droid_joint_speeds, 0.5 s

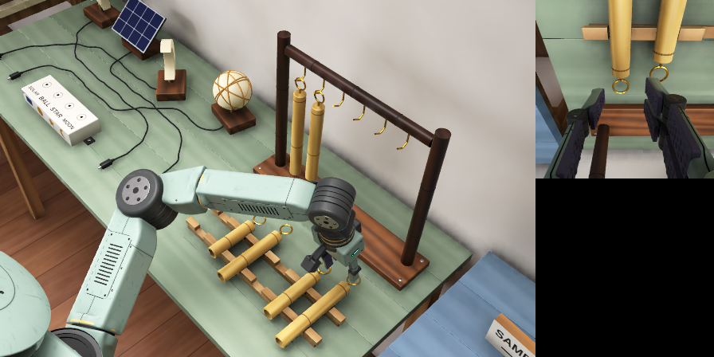R joints -23 111 72 94 81 99 118, 714 -240 110, 25 -4 -97, 21 98 1, 45. Torso joints 425. Camera 35 -533 1141, 56 39 -73, 58 -82 0

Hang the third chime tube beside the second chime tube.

[0.08, 0.01, 0.06, -0.16, -0.14, 0.06, 0.07, 0.62, 0.001]
